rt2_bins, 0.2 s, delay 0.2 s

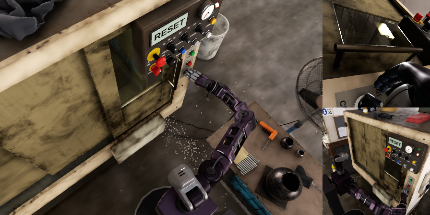R 522 -481 1148, 98 7 -18, 9 67 74, 63, tips 13 2 105, 18 77 105, 4 77 105, -11 77 102, -23 77 91. Camera 79 150 2289, 30 -31 -90, -62 -78 6

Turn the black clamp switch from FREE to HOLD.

0 117 127 130 128 128 128 56 128 128 128 128 128 128 128 128 128 128 128 128 128 129 128
